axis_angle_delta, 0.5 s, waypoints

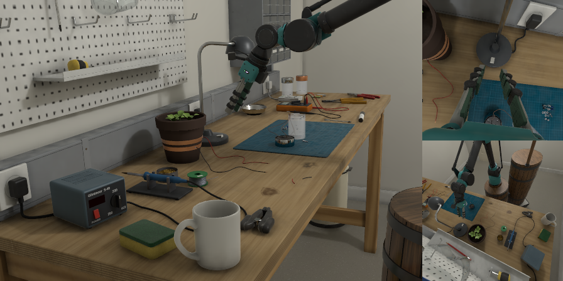R 712 447 977, 38 34 -86, 66 -75 -1, 37. Camera -668 966 1251, 92 -29 -25, -31 -95 -4

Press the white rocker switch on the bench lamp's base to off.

position: -4.9 -4.2 4.8; rotation: -0.29 -0.23 0.93 0.6; gripper: 11.6
